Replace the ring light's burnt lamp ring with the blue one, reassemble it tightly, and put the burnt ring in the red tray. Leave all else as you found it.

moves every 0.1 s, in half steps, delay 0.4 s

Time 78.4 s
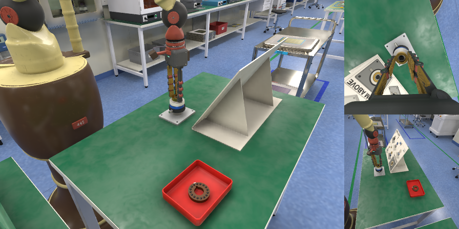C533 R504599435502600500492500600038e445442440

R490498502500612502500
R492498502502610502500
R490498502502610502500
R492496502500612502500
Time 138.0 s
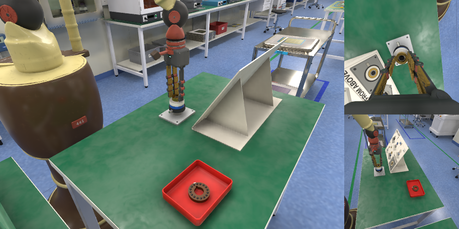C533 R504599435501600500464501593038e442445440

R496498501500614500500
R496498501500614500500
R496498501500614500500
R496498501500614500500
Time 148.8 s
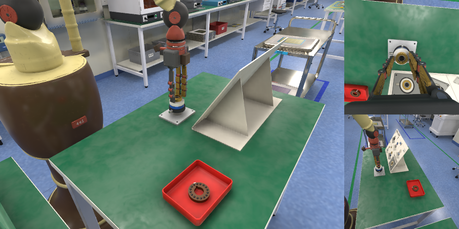C533 R504599435501600500527500596047e441446440

R498496498500386498500
R496498501500386498500
R496498501500386500500
R498496500500386500500
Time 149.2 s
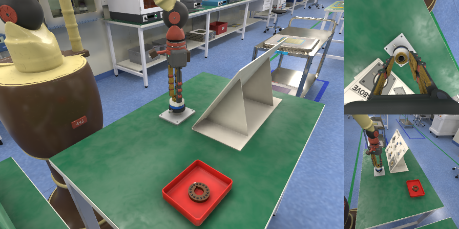C533 R504599435501600500456500590047e441446440

R498496500500392500500
R498496498500430500500
R498496498500472500500
hold
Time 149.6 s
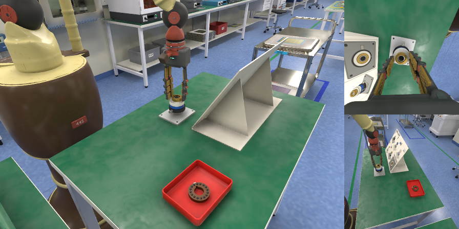C533 R504599435501600500404501527047e441446440

R496496501500500498480
hold
hold
hold
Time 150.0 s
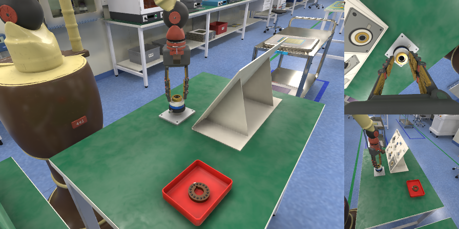C533 R504599435501600500400501495047e441446440

hold
hold
hold
hold
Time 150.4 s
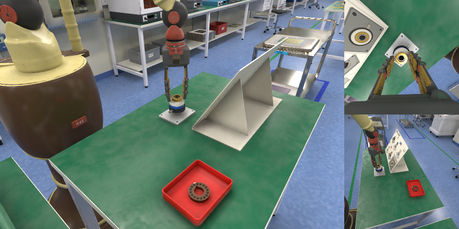C533 R504599435501600500400501495043e441446440

hold
hold
R496498499500506500500
R496498499500542500500
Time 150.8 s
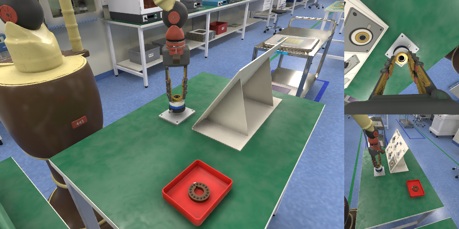C533 R504599435501600500400501495038e441446440

R496498499500586500500
R496498499500608500500
R496498499500614500500
R496498501500614500500
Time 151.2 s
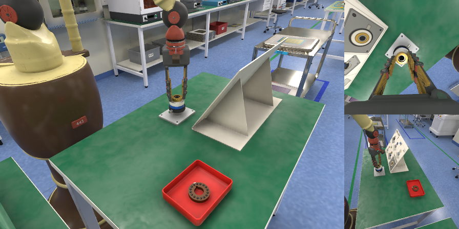C533 R504599435501600500400501507038e441446440

R496498501500614500500
R496498501500614500500
R496498501500614500500
R496498501500614500500
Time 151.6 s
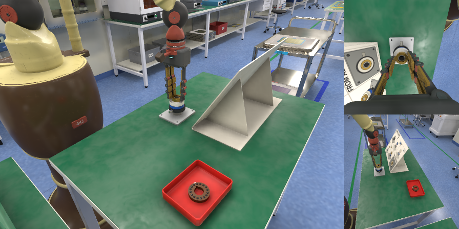C533 R504599435501600500437501578038e441446440

R496498501500614500500
R496498501500614500500
R496498501500612500500
R496498501500612500500
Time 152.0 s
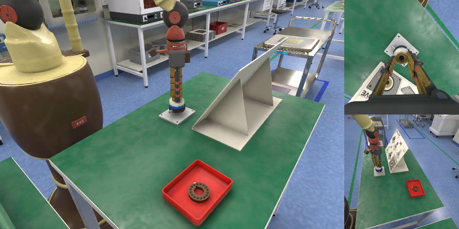C533 R504599435501600500516500599038e441446440

R496498501500614500500
R496498501500614500500
R496498501500614500500
R496498501500614500500
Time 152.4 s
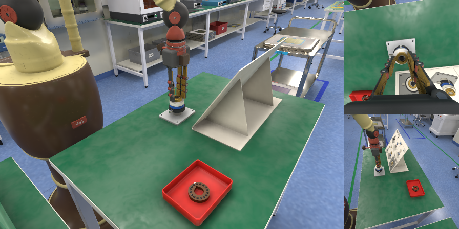C533 R504599435501600500583500555038e441446440

R496498501500610500500
R496498501500572500500
R498498500500528500500
hold
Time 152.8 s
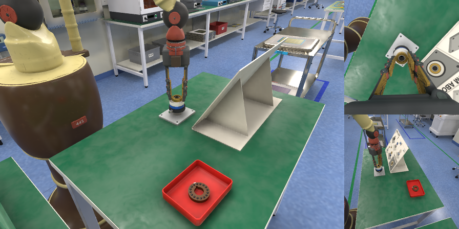C533 R504600435501600500597499475038e441446440

hold
R498498500500514500500
R498498500500526500500
R498498500500530500500
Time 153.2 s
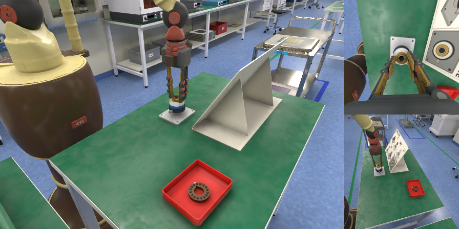C533 R504600435501600500584500446038e441446440

R498498500500532500500
R498498500500532500500
R498496500500530498500
R498496500500520498500
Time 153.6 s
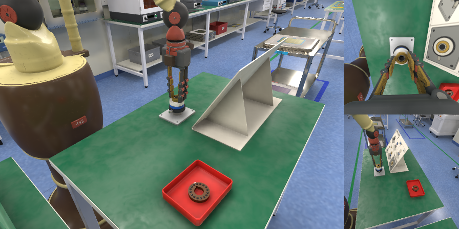C533 R504600435500600500574500433038e441446440

hold
hold
R498496498500512500500
R498496498500524500500
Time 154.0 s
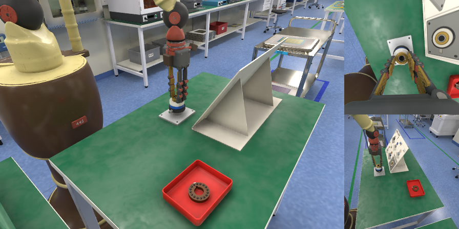C533 R504600435501600500563499422038e441446440

R498496498500530500500
R496496499500528500500
R496496499500518500500
hold
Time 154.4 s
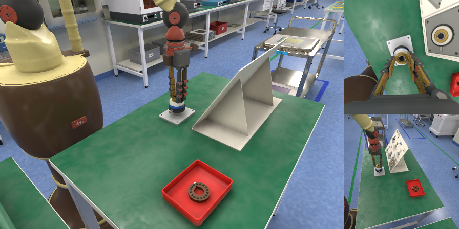C533 R504600435501600500556500417038e441446440

hold
R494496499500502500522
hold
hold
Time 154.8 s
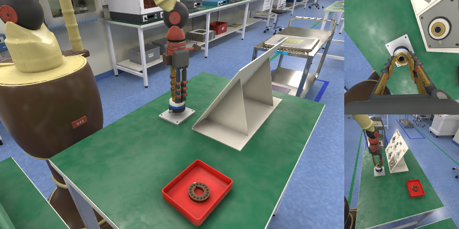C533 R504600435501600500545500411038e441446440

hold
hold
hold
hold
hold
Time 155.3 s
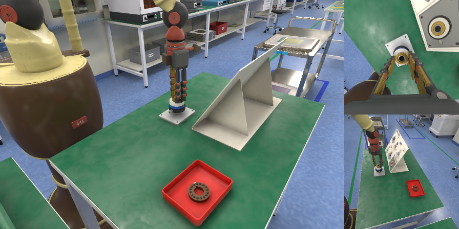C533 R503600435501600500545500411047e441446440

R498492500500500500540
R498468500501500494500
R496442501503500487500
R488426501507500476500
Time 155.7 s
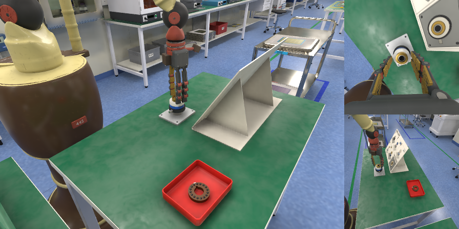C533 R504600435501600500545500410060e441446440

R478424503511500469500
R468428503513498466500e407452496
R464434504511500467500e405458499
R460446505510500469500e410472502
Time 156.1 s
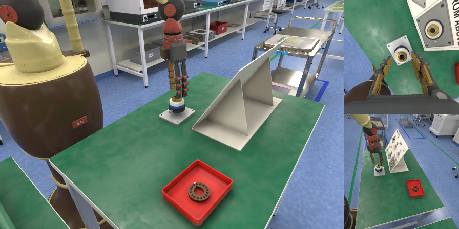C533 R502588435513599504544497410064e431439440

R460456505508500474500
R462460504509500475500
R466462504509500475500
R468466503508500474500
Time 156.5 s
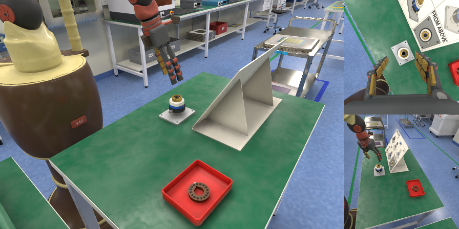C533 R495576436536593511544493410098e409429440

R476474503506500480500e435518512
R488486501504500491500e480502504
Re504496499
R500502500
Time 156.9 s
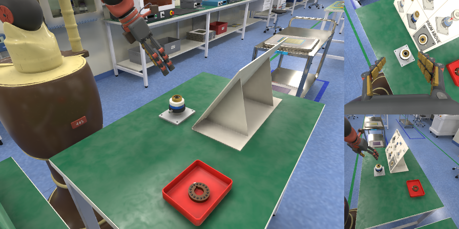C533 R488569437553583516542491410100e385434443

hold
hold
hold
hold
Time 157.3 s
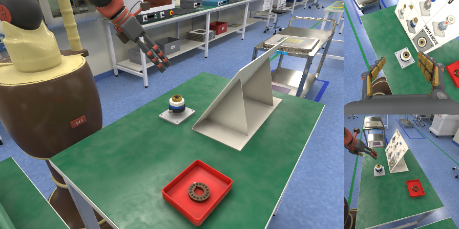C533 R488568437554582517542491410100e382434444

hold
hold
hold
hold
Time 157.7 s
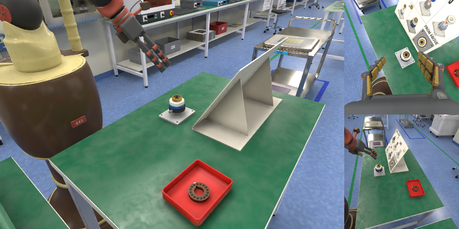C533 R487568437554582517542491410100e382434444

hold
hold
hold
hold
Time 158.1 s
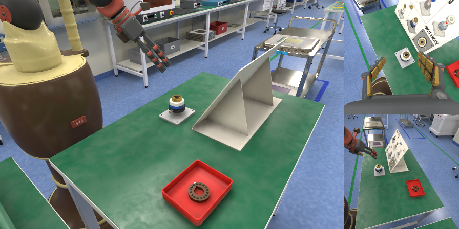C533 R487568437554582517542491410100e382434444

hold
hold
hold
hold
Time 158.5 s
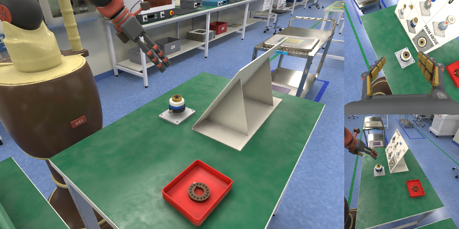C533 R487568437554582517542491410100e382434444

done
